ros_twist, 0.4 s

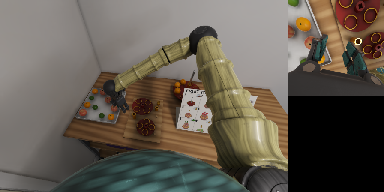R 640 20 111, 12 -15 -98, -83 -56 -2, 55. Base. Head -13 50. Camera 126 -17 809, 63 -14 -76, -22 -98 0

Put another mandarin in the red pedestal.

twist: {linear: {x: -0.020, y: 0.211, z: -0.045}, angular: {x: -0.13, y: -0.05, z: 0.43}}
gripper: {position: 0.055}
cmd_vel: {linear: {x: 0.000, y: 0.000}, angular: {z: 0.000}}
head: {pan: 0.00, tilt: 0.00}
